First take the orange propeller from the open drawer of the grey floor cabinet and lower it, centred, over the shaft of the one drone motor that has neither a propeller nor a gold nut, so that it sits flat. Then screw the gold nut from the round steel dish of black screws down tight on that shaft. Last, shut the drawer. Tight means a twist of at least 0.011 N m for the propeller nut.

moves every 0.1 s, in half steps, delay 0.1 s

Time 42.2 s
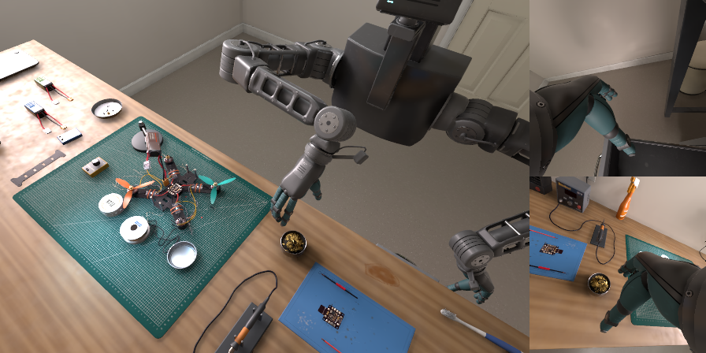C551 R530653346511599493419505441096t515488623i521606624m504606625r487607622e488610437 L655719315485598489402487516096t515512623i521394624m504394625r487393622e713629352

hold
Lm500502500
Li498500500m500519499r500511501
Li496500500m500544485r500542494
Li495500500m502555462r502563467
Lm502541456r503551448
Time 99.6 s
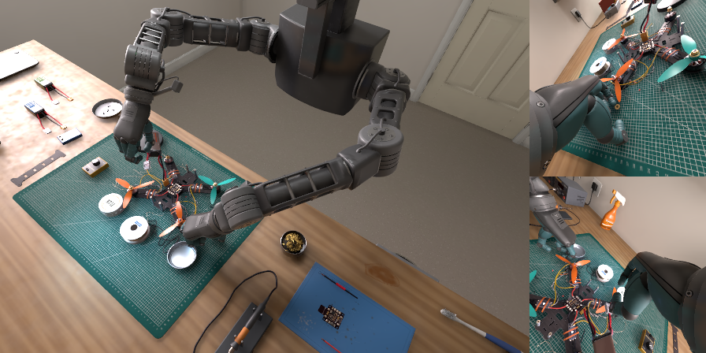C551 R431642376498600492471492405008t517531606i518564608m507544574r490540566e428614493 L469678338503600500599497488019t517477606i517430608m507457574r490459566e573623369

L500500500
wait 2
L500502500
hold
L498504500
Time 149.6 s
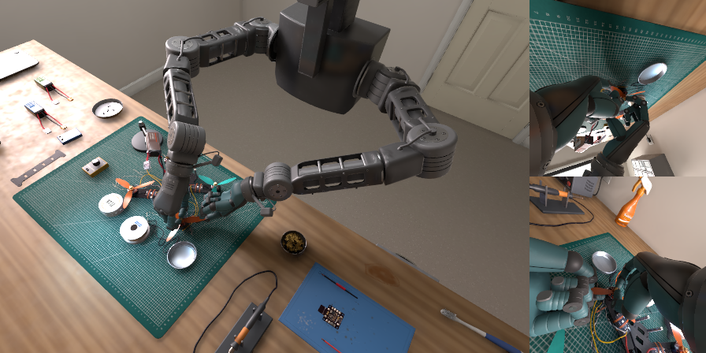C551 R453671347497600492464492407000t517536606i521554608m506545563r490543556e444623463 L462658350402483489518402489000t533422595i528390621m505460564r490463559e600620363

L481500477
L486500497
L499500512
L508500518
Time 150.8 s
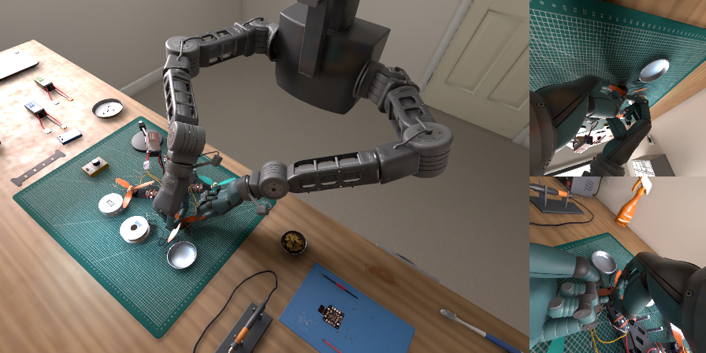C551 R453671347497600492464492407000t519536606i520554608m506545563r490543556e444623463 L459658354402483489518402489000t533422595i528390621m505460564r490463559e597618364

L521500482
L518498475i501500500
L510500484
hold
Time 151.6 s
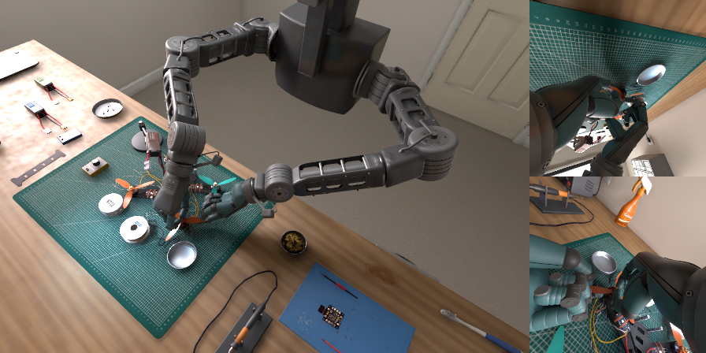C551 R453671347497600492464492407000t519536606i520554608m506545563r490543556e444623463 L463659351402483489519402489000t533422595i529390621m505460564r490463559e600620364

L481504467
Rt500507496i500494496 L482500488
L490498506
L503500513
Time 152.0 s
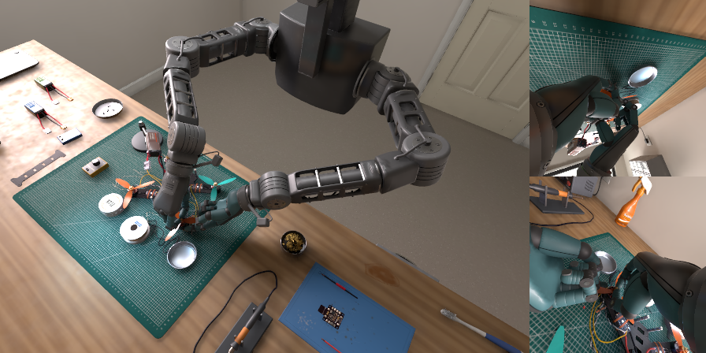C551 R453671347497600492464492407000t519536606i519555608m506545563r490543556e444623463 L459659346402483489519402489000t533422595i530390621m505460564r490463559e597623363

L508500518i499500500e503472503
L505500522i498500500e499470504
L499500520e495480503
L497500520i498501501e496494501
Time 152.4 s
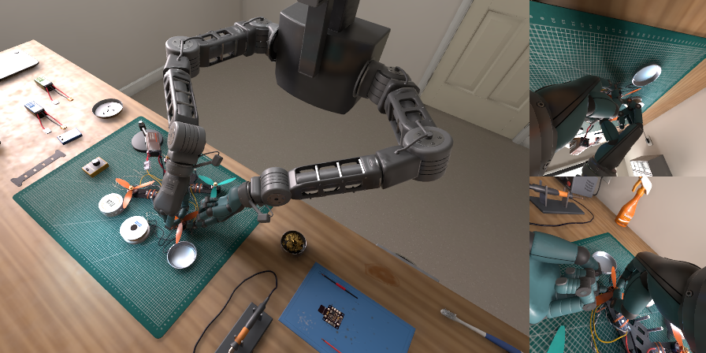C551 R453671347497600492464492407000t518537606i519555608m506545563r490543556e444623463 L460659349402483489518402489000t533422595i530389621m505460564r490463559e598618364

L493500519e498504500
L492500519
L496500516
L504498509
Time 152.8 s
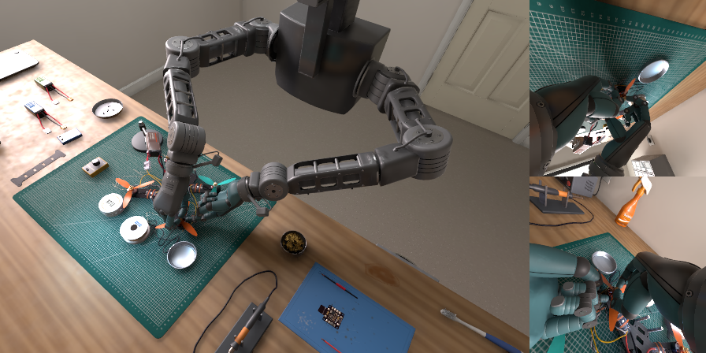C551 R453671347497600492464492407000t518537606i519555608m506545563r490543556e444623463 L459659353402483489518402489000t533422595i528390622m505460564r490463559e597618364

L516500492
L520500478i501500500
L515498479e510492500
L506500491
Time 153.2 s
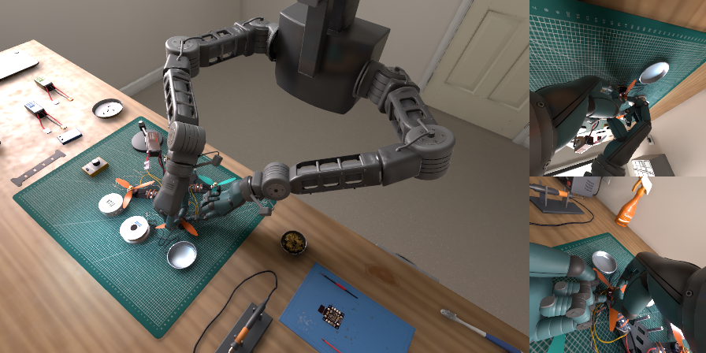C551 R453671347497600492464492407000t518537606i519555608m506545563r490543556e444623463 L462659351402483489519402489000t533422595i528390622m505460564r490463559e600618364

L500500498
hold
hold
L494500480
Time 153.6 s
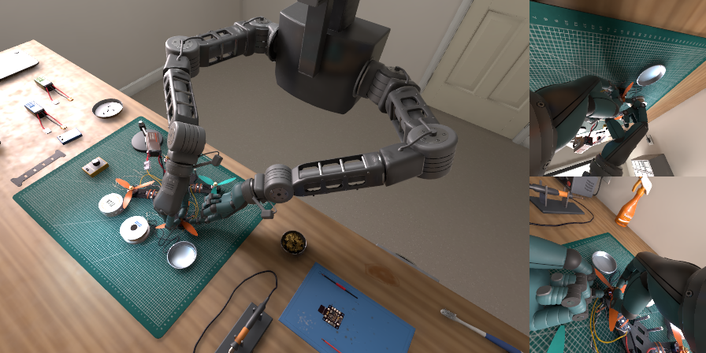C551 R453671347497600492464492407000t518537606i519555608m506545563r490543556e444623463 L462659351402483489519402489000t533422595i529390622m505460564r490463559e600618364

L486500464
L481502467
L482500488
L492500506
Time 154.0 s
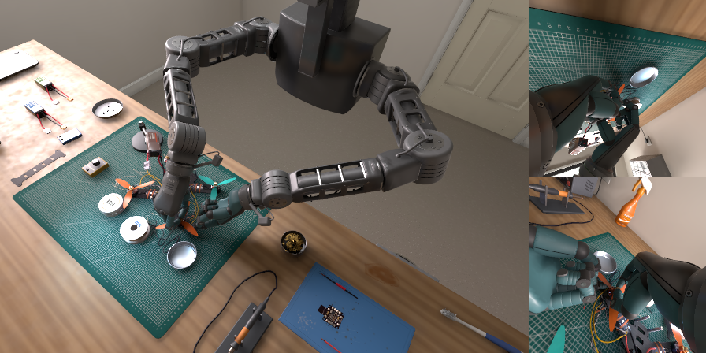C551 R453671347497600492464492407000t518537606i519555608m506545563r490543556e444623463 L460659346402483489519402489000t533422595i529390622m505460564r490463559e597623363

L503498515
L508498518i499499499
L506500520i499499499
L501500521i498500499
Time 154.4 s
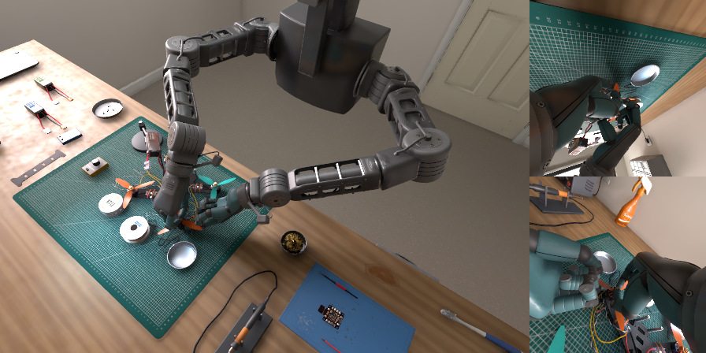C551 R453671347497600492464492407000t518537606i519555608m506545563r490543556e444623463 L460659348402483489518402489000t533422595i530389621m505460564r490463559e598619364

L497500522i498501500
L493500519e493490503
L492500517i499502501e492504500
L496500516
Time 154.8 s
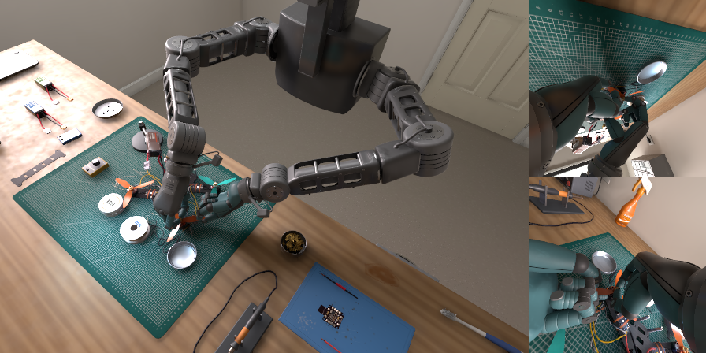C551 R453671347497600492464492407000t518537606i519555608m506545563r490543556e444623463 L460659352402483489518402489000t533422595i528389621m505460564r490463559e597616364

L504500511i500502501
L514498493i501501501e515506497
L520500478i501499500e521512497
L516500477e515510497
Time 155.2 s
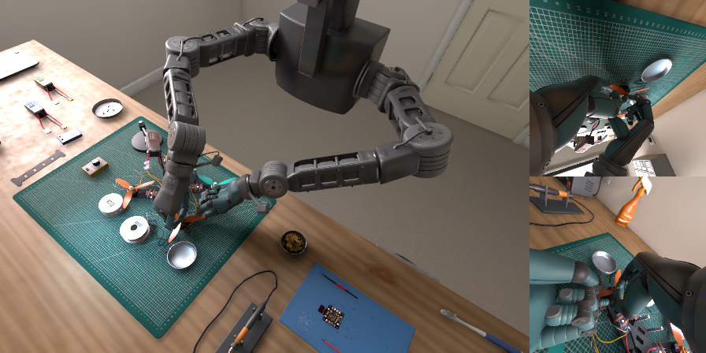C551 R453671347497600492464492407000t518537606i519555608m506545563r490543556e444623463 L461659353402483489519402489000t533422595i528391622m505460564r490463559e599618364

Le506506499
hold
hold
hold
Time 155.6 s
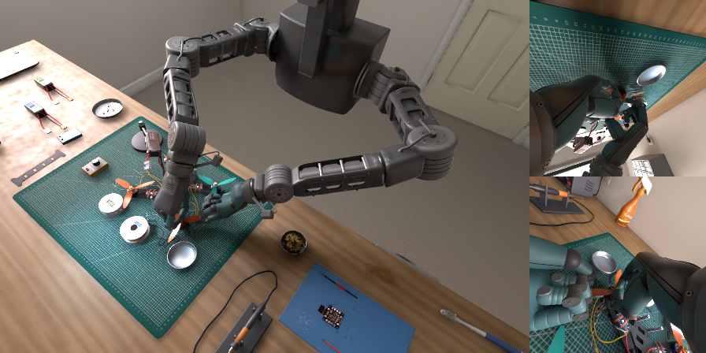C551 R453671347497600492464492407000t518537606i519555608m506545563r490543556e444623463 L462659351402483489519402489000t533422595i529390621m505460564r490463559e600619364

hold
L494498480
L488496464
L483496467
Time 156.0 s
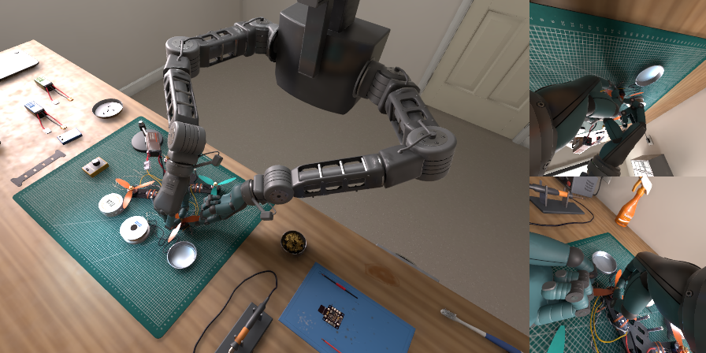C551 R453671347497600492464492407000t518537606i519555608m506545563r490543556e444623463 L461659347402483489519402489000t533422595i529390621m505460564r490463559e599621363

L482498488
Rt500506498 L490500506
L502500517
L508500520
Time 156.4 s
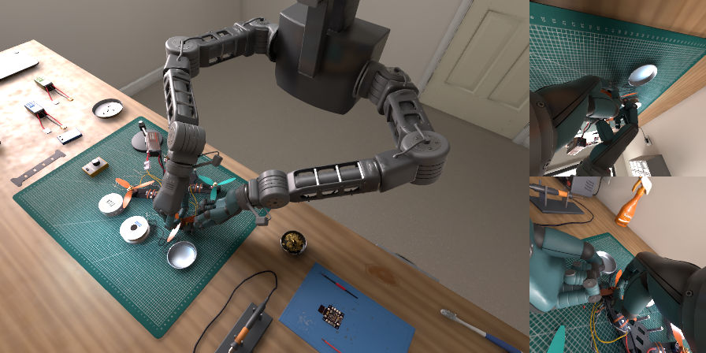C551 R453671347497600492464492407000t518536606i519555608m506545563r490543556e444623463 L460658347402483489518402490000t533422595i530390621m505460564r490463559e598621363

L505500522
Rt501507497i501492496 L499500520i498500500
L495500521i498500500
L492500519
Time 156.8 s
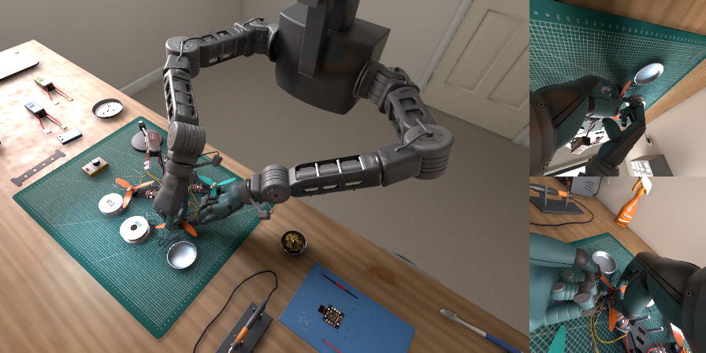C551 R453671347497600492464492407000t517537606i519555608m506545563r490543556e444623463 L460659351402483489518402489000t533422595i529390621m505460564r490463559e597617364

L492500519
L496498518e498502500
L504498511i500501500e511514496
R500498500 L516500492i501501500e515506497
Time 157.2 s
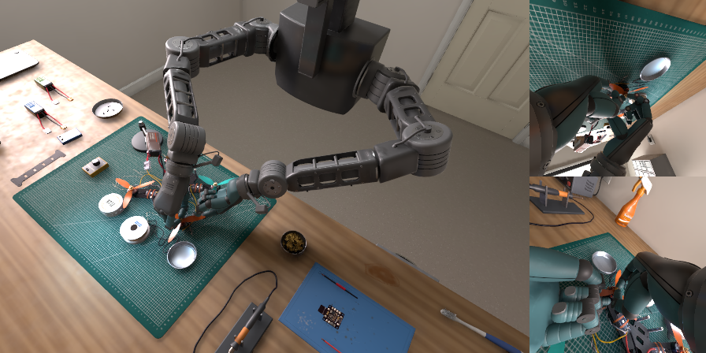C551 R453671347497600492464492407000t517537606i519555608m506545563r490543556e444623463 L459658354402483489518402489000t533422595i528390621m505460564r490463559e597617364

L522500476i501500500e516494500
L515500479e512494501
L504500491
hold
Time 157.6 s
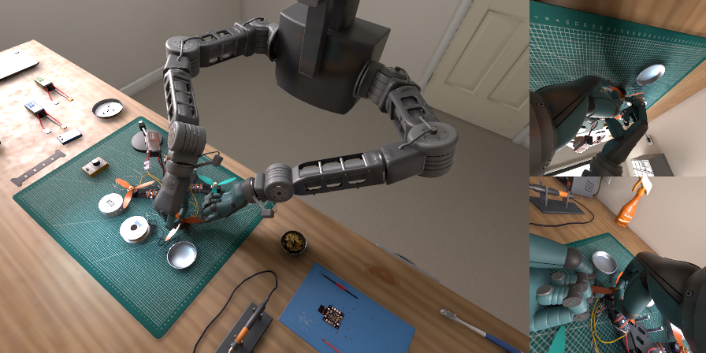C551 R453671347497600492464492407000t517537606i519555608m506545563r490543556e444623463 L462658351402483489519402489000t533422595i529390621m505460564r490463559e600616364

hold
hold
L494500480
L488500464
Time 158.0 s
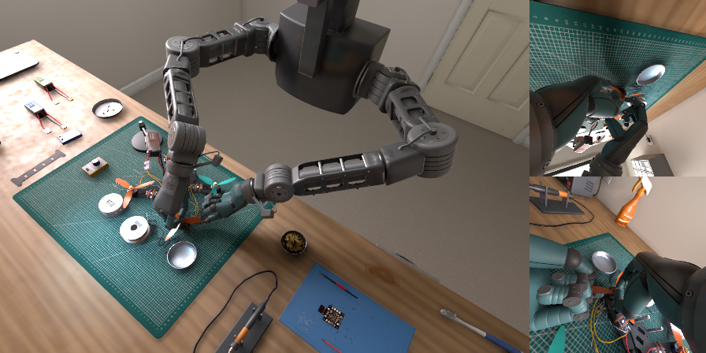C551 R453671347497600492464492407000t517537606i519555608m506545563r490543556e444623463 L462658351402483489519402489000t533422595i529390621m505460564r490463559e600617364

L483500469
L480500489
L490498506
L503500515
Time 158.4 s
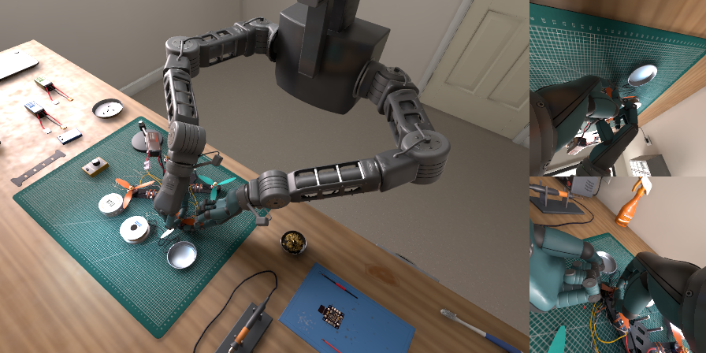C551 R453671347497600492464492407000t517537606i519555608m506545563r490543556e444623463 L459659346402483489518402489000t533422595i529390621m505460564r490463559e597622363

L508500520
L505500522i498500500
L499500520
L495500521i498500500
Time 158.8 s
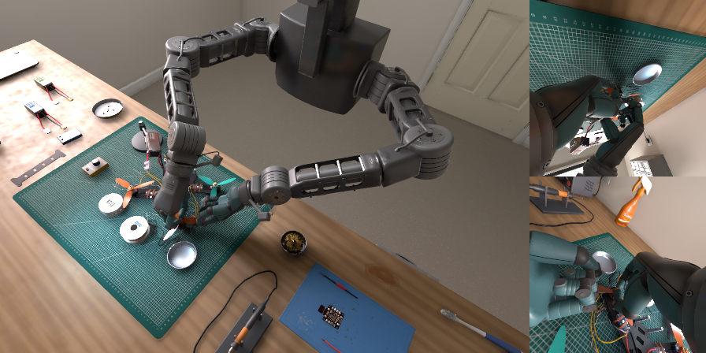C551 R453671347497600492464492407000t517537606i519555608m506545563r490543556e444623463 L460659350402483489518402489000t533422595i529390621m505460564r490463559e597617364

L493498519i498500500e491490502
L492498519e492500500
L496498518i499501501e502506499
L504500511
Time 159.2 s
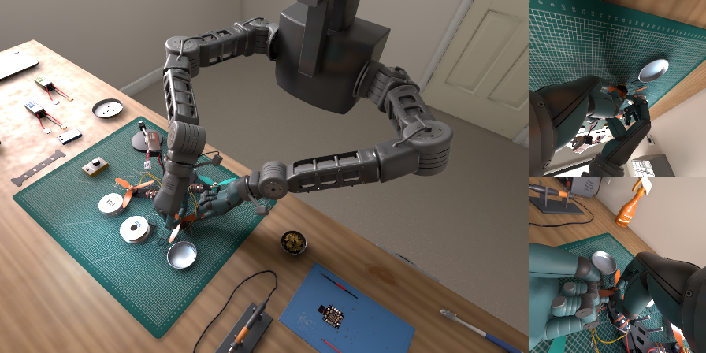C551 R453671347497600492464492407000t517537606i519555608m506545563r490543556e444623463 L459658354402483489518402489000t533422595i527389621m505460564r490463559e596616364

L516500493
L520500478i501501500e521512497
L515500479e519516496
L507502489
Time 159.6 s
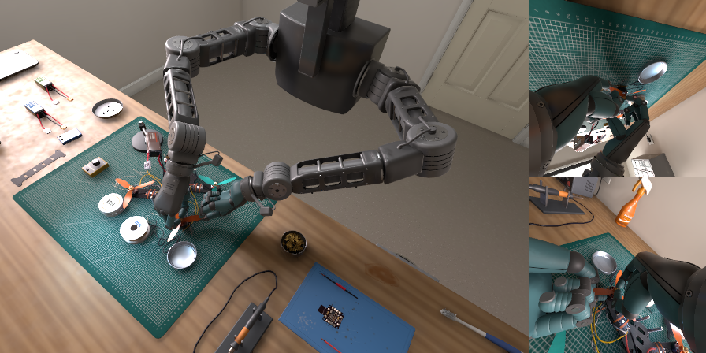C551 R453671347497600492464492407000t517537606i519555608m506545563r490543556e444623463 L462659351402483489518402489000t533422595i528391622m505460564r490463559e600618364

hold
hold
hold
Rt501504498i501496497
Rt500501500i500499500
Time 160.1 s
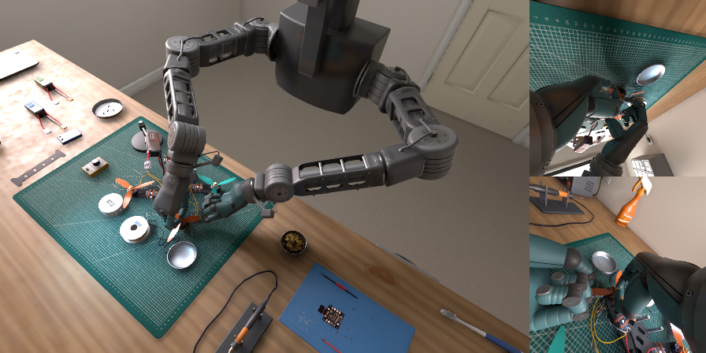C551 R453671347497600492464492407000t517536606i519555608m506545563r490543556e444623463 L462658351402483489519402489000t533422595i528391622m505460564r490463559e600618364

Rt500498500i500502500
Rt500495501i500504500
Rt500494501i499508499m500499503r500499502
Rt500495500m500500506r500498506
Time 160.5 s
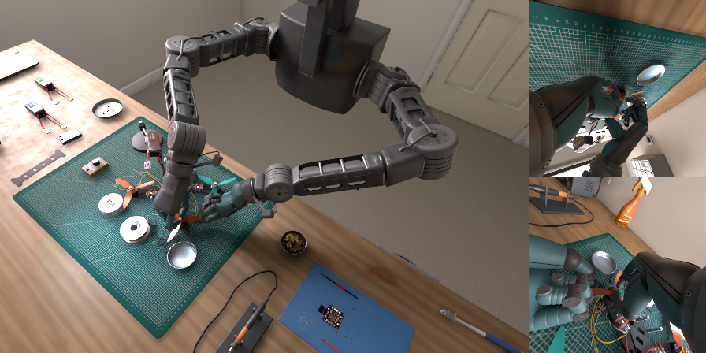C551 R453671347497600492464492407005t517532607i518559608m506544563r490543556e444623463 L462658351402483489519402489000t533422595i528391622m505460564r490463559e600618364

Rt500499499i499503499m500500506r500497507
Rm500500506r500498506
R500496500t500502499i500499500m500499505r500499504
R500486500m500500502r500500503
